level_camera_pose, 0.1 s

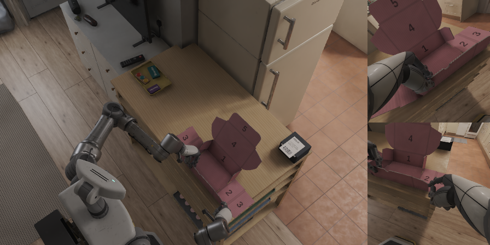R 101 1658 569, -41 87 28, 78 17 60, 0, tips 27 85 102, 32 119 131, 6 43 71, -11 40 64. L 4 1670 829, -2 97 -24, -89 -12 -44, 0, tips 17 -41 134, 26 -55 136, 5 -52 132, -11 -47 60. Base. Camera 2549, -2 84 55, 100 2 0
R525914392459587528578517560000t500500500i500500500m500500500r500500500 L501917457498597476411488456000t500500500i500500500m500500500r500500500 B500500500

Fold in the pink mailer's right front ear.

R522916395458587527578518560000i500500501m501500499r500500501 L501920457497597476411486457000t506457476i491525488m499513492
